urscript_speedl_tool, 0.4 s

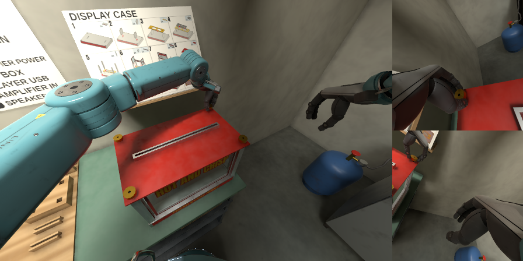R 361 273 318, 0 100 0, 0 0 100, 36, tips 15 21 124, 21 72 125, 4 72 126. L 59 347 501, 0 100 0, -52 0 -86, 22, tips 15 -27 124, 21 -64 125, 3 -63 125. Base. Head 0 45. Camera 644, 0 70 71, 100 0 0

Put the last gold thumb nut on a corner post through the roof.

speedl(in_tool([0.000, 0.000, 0.000, 0.00, 0.00, 0.00]), a=5) # right
rq_move(159) # right
set_thumb([0.000, 0.000, 0.000]) # right
set_index([0.000, 0.000, 0.000]) # right
set_middle([0.000, 0.000, 0.000]) # right
speedl(in_tool([0.000, 0.000, 0.011, 0.00, 0.00, 0.00]), a=5) # left
rq_move(186) # left
set_thumb([-0.001, 0.041, 0.010]) # left
set_index([0.002, -0.027, 0.005]) # left
set_middle([-0.002, -0.022, 0.006]) # left
set_base([0.000, 0.000, 0.000])
set_head([0.00, 0.00])
